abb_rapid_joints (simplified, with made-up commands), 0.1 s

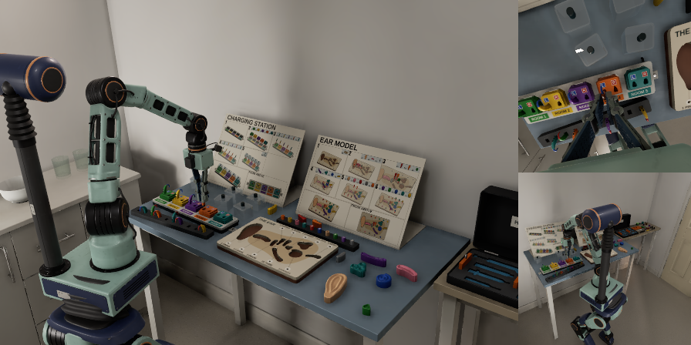R joints -29 19 -43 111 16 55 -5, 455 -51 92, 0 0 -100, -27 -96 0, 8. Torso joints 290. Base. Camera -1003 -1048 935, 81 42 -40, 44 -90 -5
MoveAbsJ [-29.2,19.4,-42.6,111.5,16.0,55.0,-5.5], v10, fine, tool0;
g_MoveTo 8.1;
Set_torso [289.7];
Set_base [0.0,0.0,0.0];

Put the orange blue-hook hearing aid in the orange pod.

MoveAbsJ [-28.8,20.4,-42.1,112.2,16.5,53.7,-5.9], v80, fine, tool0;
g_MoveTo 0.3;
